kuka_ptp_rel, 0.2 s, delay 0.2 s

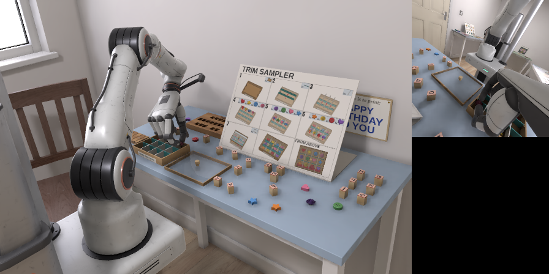R joints -33 46 74 -55 140 145, 477 223 32, -7 -30 -95, -93 -32 17, 6, tips 25 46 155, 26 82 157, 9 64 89, -15 61 80, -31 60 72. Torso joints 418. Base. Camera -289 -693 623, 63 64 -43, 68 -73 -8

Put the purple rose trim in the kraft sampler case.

PTP_REL {A1 0.14, A2 -1.17, A3 -0.27, A4 -2.35, A5 2.93, A6 -2.40}
GRIP(15.6)
SET_thumb({thumb_x 0.0, thumb_y 0.3, thumb_z -1.0})
SET_index({index_x -0.1, index_y 2.1, index_z -0.9})
SET_middle({middle_x 0.0, middle_y -1.8, middle_z 6.5})
SET_ring({ring_x 0.1, ring_y 2.0, ring_z 4.0})
SET_little({little_x 0.1, little_y -0.9, little_z 5.8})
